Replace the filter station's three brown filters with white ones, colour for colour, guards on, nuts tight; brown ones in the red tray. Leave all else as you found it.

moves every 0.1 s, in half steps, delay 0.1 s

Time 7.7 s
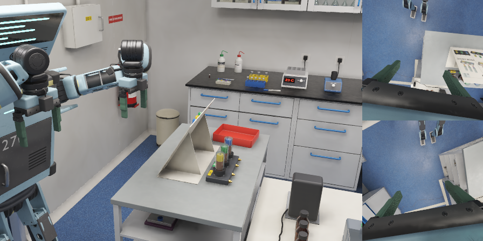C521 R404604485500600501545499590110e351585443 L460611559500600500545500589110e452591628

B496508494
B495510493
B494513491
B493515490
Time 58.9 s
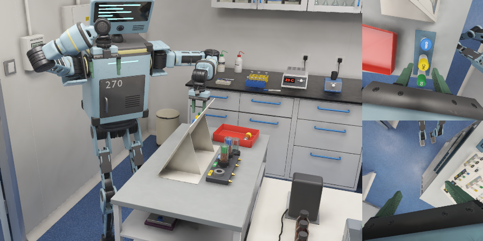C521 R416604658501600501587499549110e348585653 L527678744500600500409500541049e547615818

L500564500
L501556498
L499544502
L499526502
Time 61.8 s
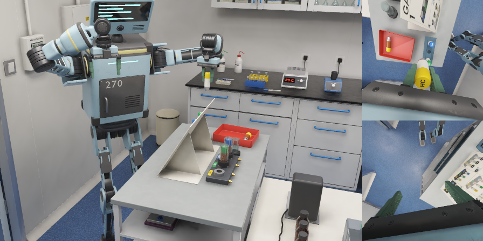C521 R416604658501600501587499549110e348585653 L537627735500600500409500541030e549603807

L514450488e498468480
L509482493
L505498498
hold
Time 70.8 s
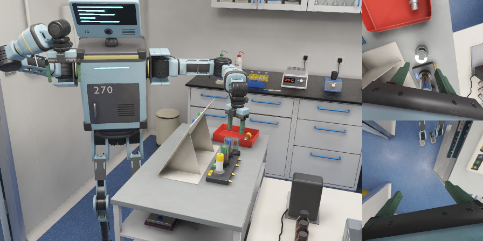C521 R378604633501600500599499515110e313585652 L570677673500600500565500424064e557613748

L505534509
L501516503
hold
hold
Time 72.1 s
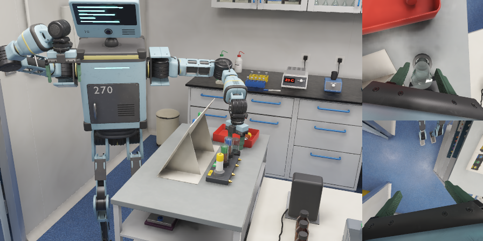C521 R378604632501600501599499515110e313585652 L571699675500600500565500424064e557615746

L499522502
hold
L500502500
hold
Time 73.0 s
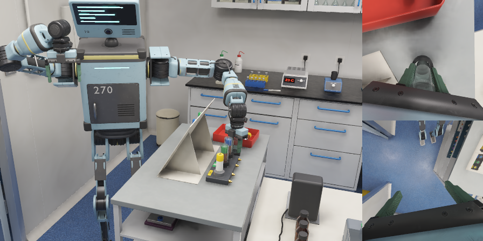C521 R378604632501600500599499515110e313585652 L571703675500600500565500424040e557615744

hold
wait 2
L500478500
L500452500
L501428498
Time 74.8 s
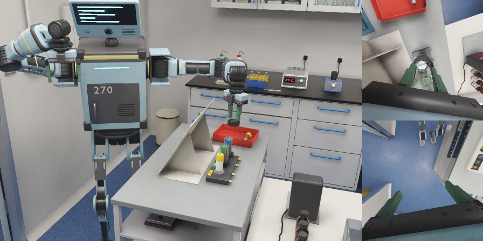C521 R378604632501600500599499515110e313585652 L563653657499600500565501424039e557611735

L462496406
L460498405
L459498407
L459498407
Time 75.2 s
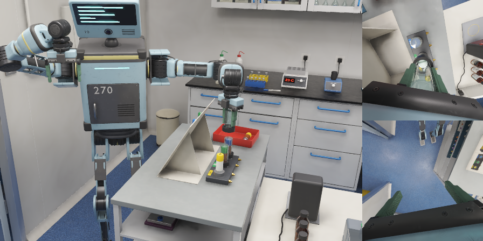C521 R378604632501600500599499515110e313585652 L554652636499600500565501424039e554610714

L463500408
L468502417499500497500
L472506432
L481512457
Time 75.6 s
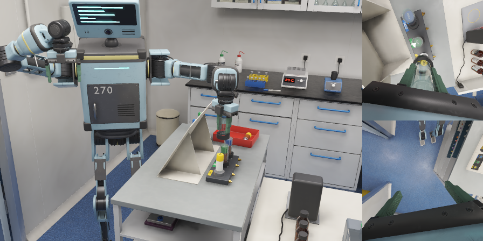C521 R378604632501600500599499515110e313585652 L546652617500600500565500424039e544609695

L491518481
L499512493
L501504498
hold
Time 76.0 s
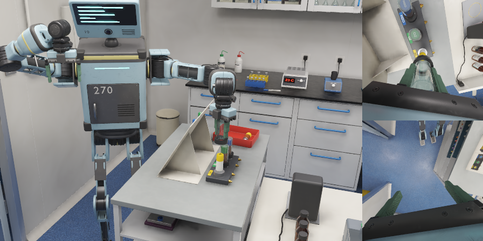C521 R378604632501600500599499515110e313585652 L545655612500600500565500424039e540610689

hold
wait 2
Le499484502
Le499474502
Le499474502
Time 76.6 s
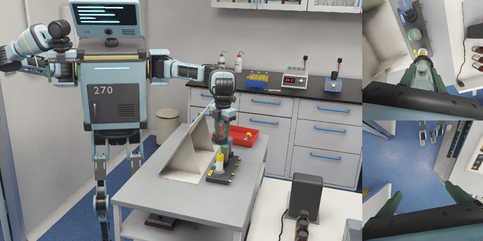C521 R378604632501600501599499515110e313585652 L545655612500600500565500424039e540609689

Le499478502
Le497476501
Le497474501
Le496474500
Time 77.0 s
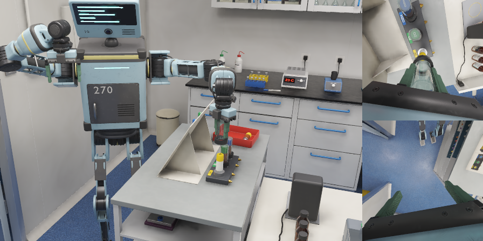C521 R378604632501600501599499515110e313585652 L545655612500600500565500424039e540603689

Le496478498
hold
R500502500
hold
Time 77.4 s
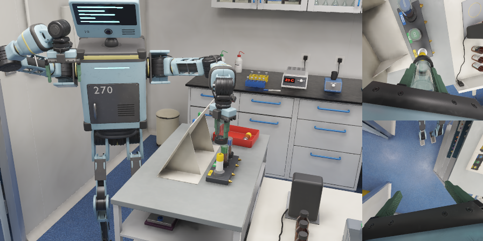C521 R378604632501600501599499515110e313585652 L544655612500600500565500424039e539599689

hold
hold
hold
L500522500
L500548500
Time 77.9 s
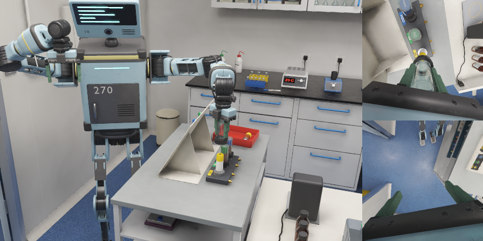C521 R378604632501600500599499515110e313585652 L545655612500600500565500424039e539599689

L501574503
L502588501
L500598500e497536492
L500596500e492536488
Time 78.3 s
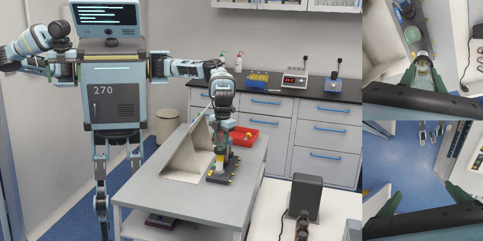C521 R378604632501600501599499515110e313585652 L545670612500600500565500424039e540605689

L500584500e493536491
L499570502e493532491
L499550502
L500526500
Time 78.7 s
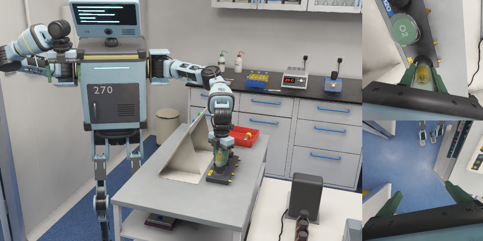C521 R378604632501600501599499515110e313585652 L545690612500600500565500424039e538614686

hold
L500504500
hold
hold
hold
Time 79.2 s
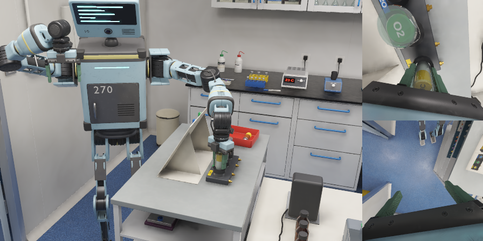C521 R378604633501600501599499515110e313585652 L545692612500600500565500424039e538614686

L500500500
L500496500
L500498500
L502502501
hold
L500502500
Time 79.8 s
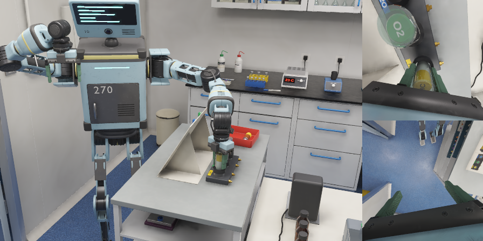C521 R378604632501600500599499515110e313585652 L545692612500600500565500424039e538614686

hold
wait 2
L500502500500500500527
hold
hold
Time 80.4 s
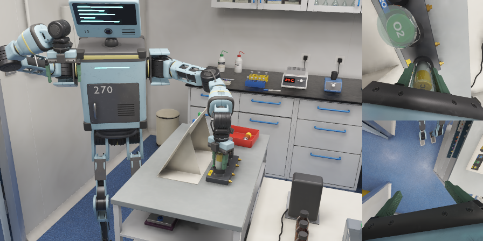C521 R378604632501600501599499515110e313585652 L545692612500600500565500424052e538614686

hold
hold
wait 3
L500500500500500500462
hold
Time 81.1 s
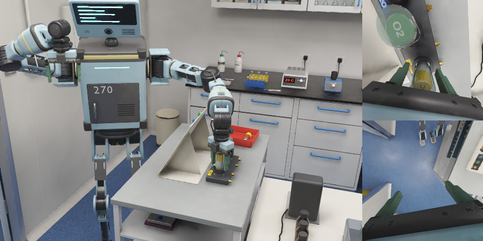C521 R378604632501600500599499515110e313585652 L545692612500600500565500424066e538615686

hold
hold
hold
hold
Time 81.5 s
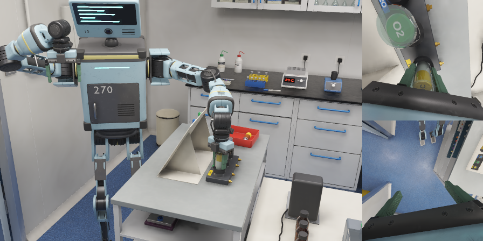C521 R378604632501600500599499515110e313585652 L545692612500600500565500424039e538615686

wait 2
L500498500
L501496498
L501498498
L500504500
hold
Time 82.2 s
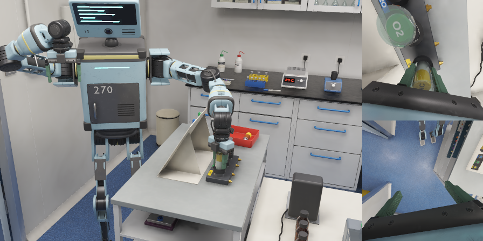C521 R378604632501600500599499515110e313585652 L545692612500600500565500424039e538615686

L500502500
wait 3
L500502500500500500527
hold
hold
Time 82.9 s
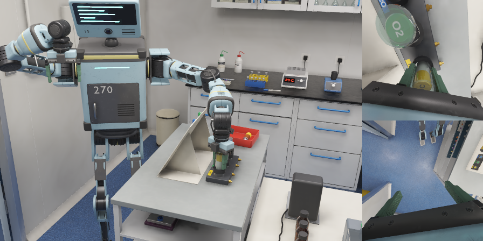C521 R378604632501600501599499515110e313585652 L545693612500600500565500424055e538615686

hold
hold
hold
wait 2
L500506500500470500500
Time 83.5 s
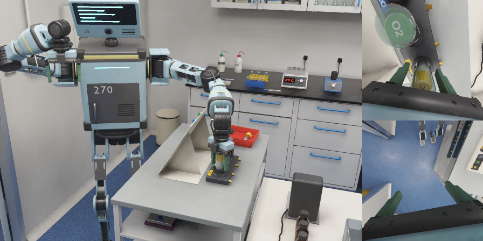C521 R378604632501600500599499515110e313585652 L545693612500600500565500424066e538615686

L498512499500444500480
L497510501500458500500
hold
L499504502502498501500
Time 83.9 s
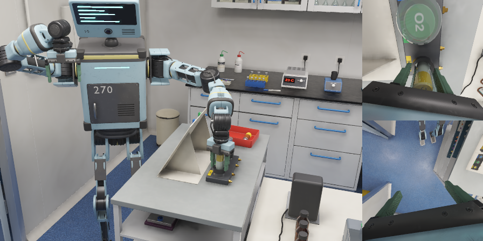C521 R378604632501600500599499515110e313585652 L544694612500600499583499444056e537615685

L499504502502506501500
L499504502502546501500
L501504503502590501500
L501504503502612501500
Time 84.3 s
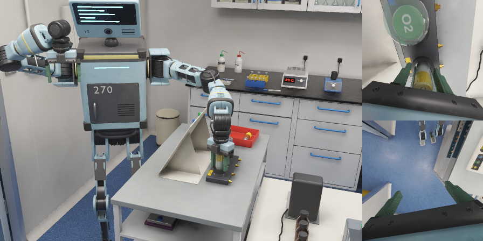C521 R378604632501600501599499515110e313585652 L544694612500600500568499426055e537616685

L501504503502614501500
L502504501502614501500
L502504501502614501500
L502504501502614501500
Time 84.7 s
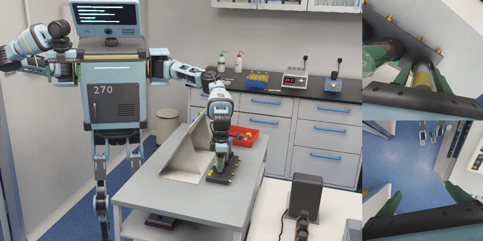C521 R378604633501600500599499515110e313585652 L544694612500600499490499401055e538617686

L502504501502614501500e499498497
L500504500502616501500
L500504500500616500500
L501504498500614500500
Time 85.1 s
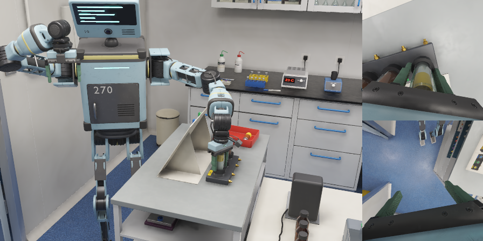C521 R378604633501600501599499515110e313585652 L544694612500600500418500442055e538617686

L501504498500616500500
L501504498500616500500
L499504497500616500500
L498504499499614502500
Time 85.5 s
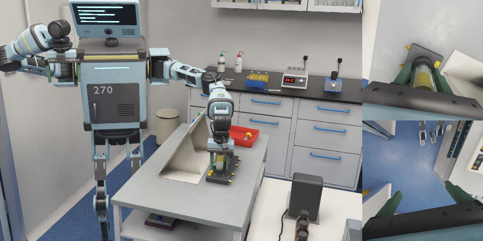C521 R378604633501600500599499515110e313585652 L545694612500600500403500524055e538618686

L498504499501616503500
L498504499502616501500e497500497
L498504499501614503500
L498504499501614503500
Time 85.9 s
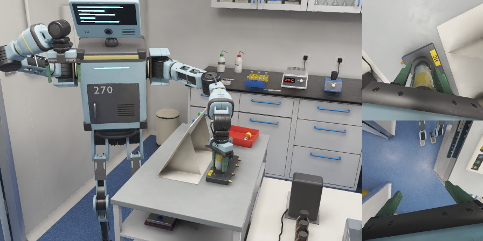C521 R378604633501600500599499515110e313585652 L545694612500600499454501589055e538619687

L498504499502616501500
L497504501502616501500
L497504501502616501500
L497504501502610501500
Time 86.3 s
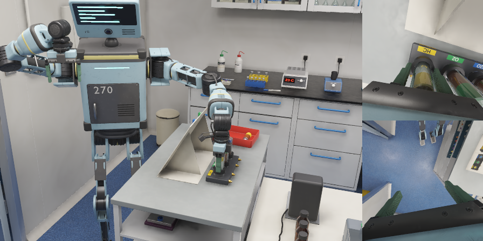C521 R378604632501600500599499515110e313585652 L545694612500600499537501593055e538619687

L497504501502570501500
L497502501502528501511
hold
hold
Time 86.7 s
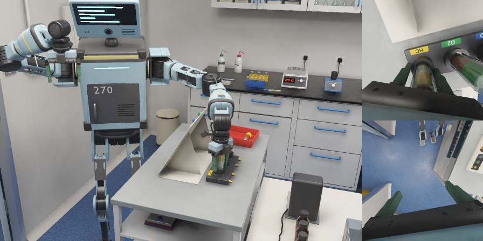C521 R378604632501600501599499515110e313585652 L545694612500600499572500570064e538620687

hold
L500500500
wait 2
L500500500500454500500e499492497
L500500500500406500500
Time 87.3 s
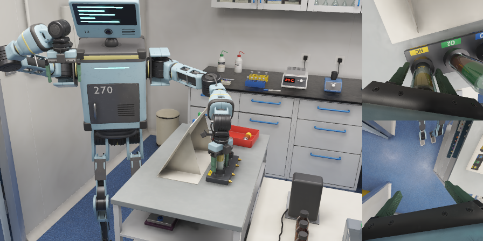C521 R378604632501600500599499515110e313585652 L544695612500600500569500573066e538620687

L500500500501390498500
L499502502501388498500
L500502500500388500500
L500500500500386500500
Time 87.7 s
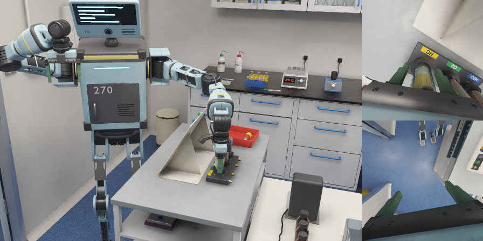C521 R378604632501600500599499515110e313585652 L544695612500600500493500600066e538619686

L500500500500386500500
L500500500501388498500
L500500500501388498500e499492497
L500500500499388497500
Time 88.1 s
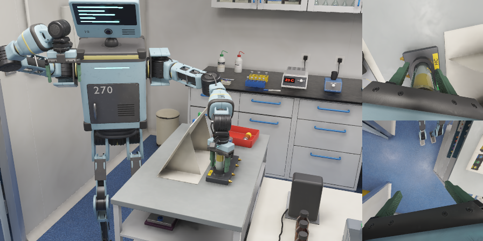C521 R378604632501600500599499515110e313585652 L544695612500600500420500560066e538619686

L500500500498386499500
L500500500500386500500
L500500500500388500500
L500500500501388498500
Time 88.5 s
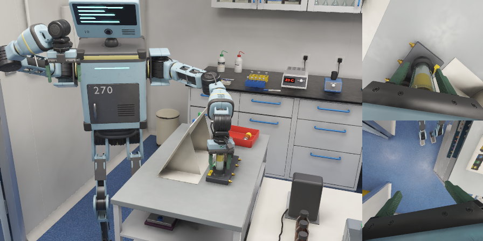C521 R378604632501600500599499515110e313585652 L544695612500600500405500468066e538618686

L500500500501386498500e497492497
L500500500500386500500
L500500500500388500500
L502502501501388498500
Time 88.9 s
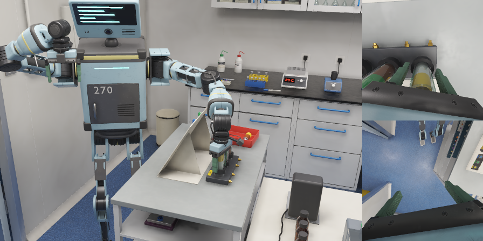C521 R378604632501600500599499515110e313585652 L544694612500600500452500412066e538617686

L500500500501388498500
L500500500501388498500
L500500500500386500500e499492497
L500500500500396500500
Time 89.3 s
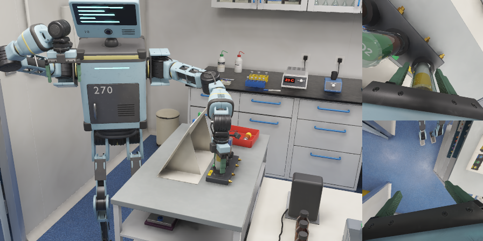C521 R378604632501600500599499515110e313585652 L544695612500600500535500406066e537617686

L500500500500434500500
L500500500500476500480
hold
hold
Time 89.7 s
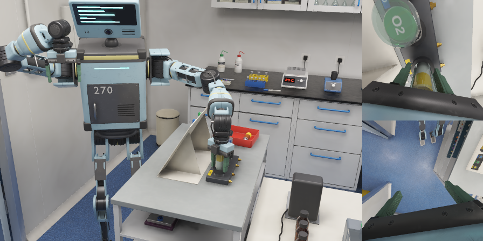C521 R378604632501600500599499515110e313585652 L544695612500600500569500428056e537616685

hold
L499500502500508500500
L499500502500548500500
L500500500500590500500
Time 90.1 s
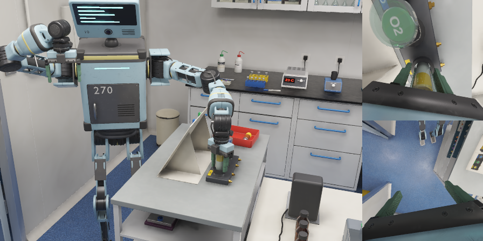C521 R378604632501600500599499515110e313585652 L544695612500600500563500423056e537616685

L500500500500608500500
L500500500500612500500
L500500500500614500500
L500500500499614502500
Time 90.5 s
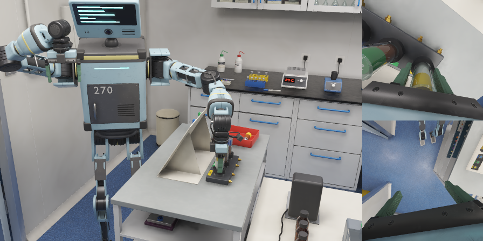C521 R378604632501600500599499515110e313585652 L544695612500600500487500401056e538617686

L500500500499612502500e498498499
L500500500499610502500
L500500500499612502500
L500500500499614502500
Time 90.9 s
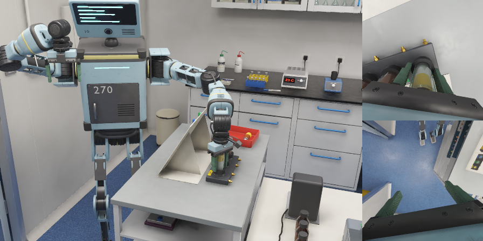C521 R378604632501600500599499515110e313584652 L544695612501600500417500444056e537617686

L500500500501612503500
L500500500501612503500
L498500499501612503500
L498500499501612503500
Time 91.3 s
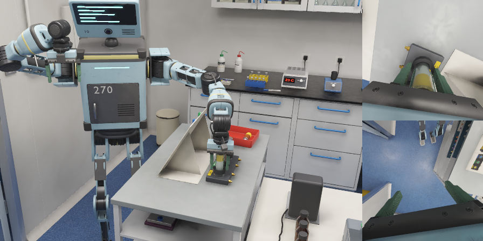C521 R378604632501600501599499515110e313585652 L545695612501600500403501526056e538618686

L498500499501614503500
L498500499501614503500
L498500499503612503500e497498497
L498500499503612503500
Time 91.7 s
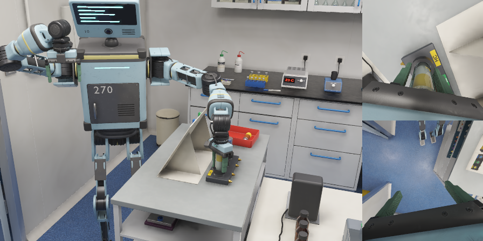C521 R378604632501600500599499515110e313585652 L545695612501600499456501590056e538619687

L498500499504614502500
L497500501504614502500
L497500501502606501500
L497500501502564501500
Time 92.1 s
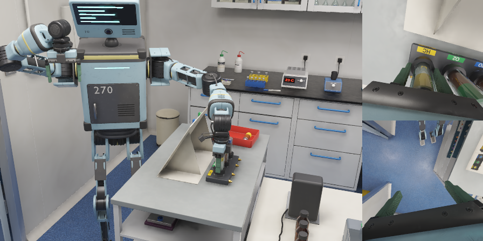C521 R378604632501600500599499515110e313585652 L545695612500600499539501592056e538620687

L497500501503522499511
L497500501503504499500
hold
L502500501
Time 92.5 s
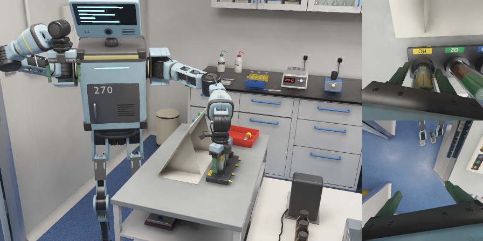C521 R378604632501600500599499515110e313585652 L544695612500600500556500583067e538620687

hold
hold
hold
L500500500500452500500
L500500500500404500500
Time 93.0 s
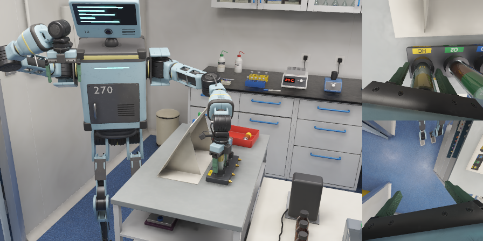C521 R378604632501600500599499515110e313585652 L544695612500600500552500585067e538620687

L500500500500388500500e499492497
L500500500500388500500
L500498500499388497500
L500502500501386498500
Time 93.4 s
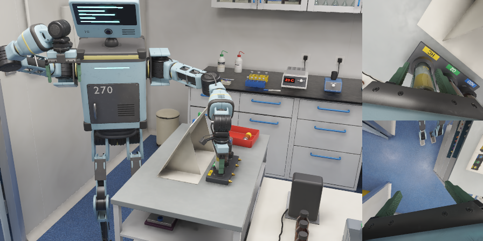C521 R378604632501600500599499515110e313585652 L544695612500600500481500598067e538619686

L500500500500386500500
L500500500500386500500
L500500500499388497500
L500500500499388497500
